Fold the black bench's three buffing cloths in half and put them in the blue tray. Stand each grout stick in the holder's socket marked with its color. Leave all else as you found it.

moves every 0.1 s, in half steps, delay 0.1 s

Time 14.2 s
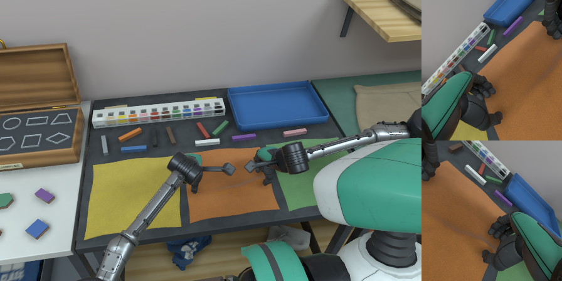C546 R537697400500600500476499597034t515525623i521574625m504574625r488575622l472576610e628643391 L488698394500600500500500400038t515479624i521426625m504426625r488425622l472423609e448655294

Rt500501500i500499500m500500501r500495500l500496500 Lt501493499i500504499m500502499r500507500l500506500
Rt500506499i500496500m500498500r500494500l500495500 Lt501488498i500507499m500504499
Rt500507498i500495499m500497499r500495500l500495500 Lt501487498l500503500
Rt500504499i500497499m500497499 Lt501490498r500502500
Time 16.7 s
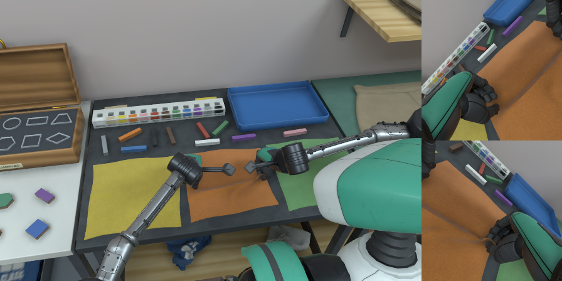C546 R537697400500600501476499597001t516544621i520559624m504561624r488558622l472560609e628643391 L488698394500600500500500400006t516460623i521440624m504438625r488441622l472439609e448655294

Rt502516493i500490497m500494499l500499500 Lt502486493i500508497m500505498r500501500l500501500
Rt502519490i500487495m500493498 Lt501492497i499507498m500503500l500502500
Rt503524487i499484494m501492497r500499500 Lt499512505i500498502m500498503r500501500
Rt503525486l500499500 Li500501501m500501502
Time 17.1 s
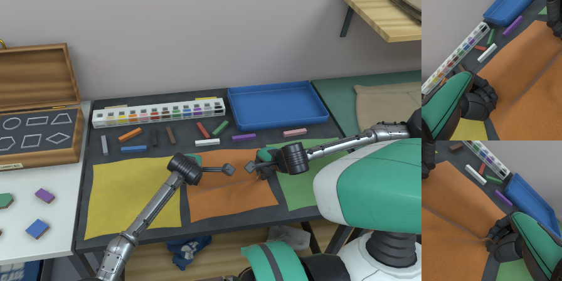C546 R537697400500600501476499597000t516545621i521559624m504560624r488558622l472559609e628643391 L488698394500600500500500400000t516450619i521442624m504443623r488442622l472441609e448655294

Rm500492497r500499500 Lt500509503i500500501m500499501r500501500
Rt503523487r500499500l500499500 Lt501496499i500502500m500501500r500503500l500503500
Rt503522488r500499500l500499500 Lt501489496i500504498m500502499r500503500
Rt504524487i500483493r500499500 Lt501486495i500506498m500503499
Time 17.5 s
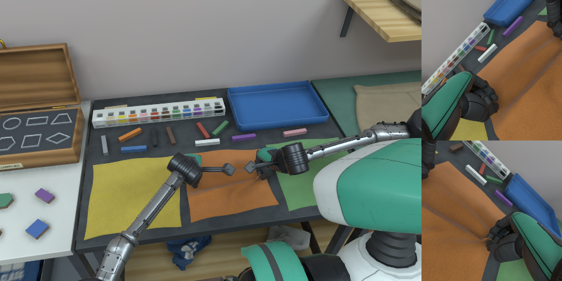C546 R536697399500600501476499597000t516546621i520560624m504558624r488556622l472558609e628643391 L488698394500600501500501400001t515459623i521443625m504443625r488444622l472442609e448655294

Rt504525486i500482493m501492497 Lt502479490i499511495m500506497
Rt504526486i500481493 Lt504474485i499517493m500507497r500501500
Lt500506504i500503501m500502502r500505500l500505500
Rt504526485r500499500l500499500 Lt500507505m500502502r500505500
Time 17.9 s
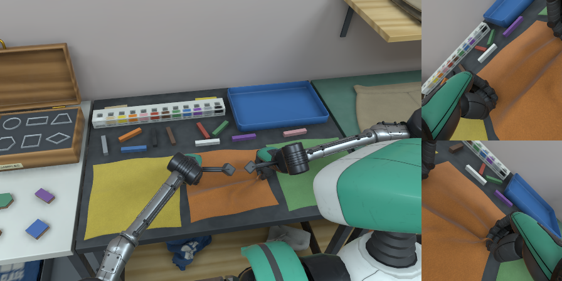C546 R537697399500600501476499597000t516546621i521560625m504558624r488556622l472558609e628643391 L488698394500600501500501400000t515449620i521443625m504446623r488446622l472444609e448655294

Rt504527484i499481492m500491496 Lt500505503i499505500m500503501r500506500l501506500
Rr500499500l500499500 Lt500499501i499507499m500505500
Li500508499m500506500
Rt504527485 Li500508498m500503499
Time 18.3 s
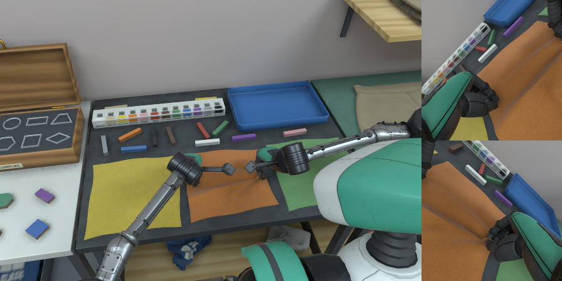C546 R537697399500600501476499597000t516546621i520559625m504558624r488555622l472557609e628643391 L488697394500600501500501400000t515456625i521445626m504448626r488453622l472451609e448655294

Lt502486495i499511496m501507497
Ri500480492 Lt504471487i497517493m501510495
Rm501491496r500499500l501499500 Lt506459478i497523489m502514494
Lm502512494
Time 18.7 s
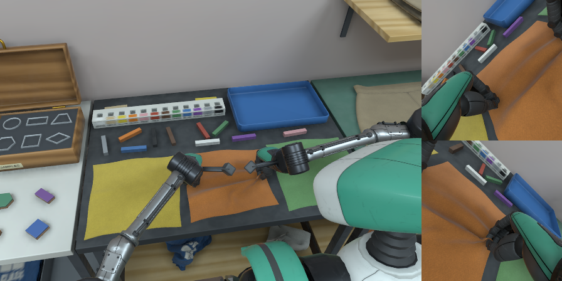C546 R537697399500600501476499597000t516546621i521559625m503557624r488554622l472556609e628643391 L488698394500600501500501400000t514454625i523450625m503452625r488453622l473451609e448655294

Li495518490
Rt502527485l500499500 Li497520490
hold
hold
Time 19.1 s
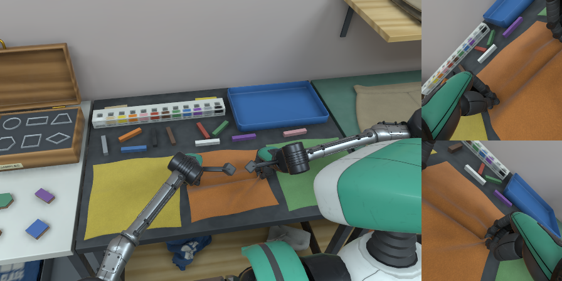C546 R537697400500600501476499597000t518548621i524559625m504557624r488553622l473555609e628643391 L488698394500600501499501400000t513448623i521452625m502453625r488453622l473451609e448655294

hold
Rt502526484m501491496r500499500
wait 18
L498498498
L498490498
L500486500
hold
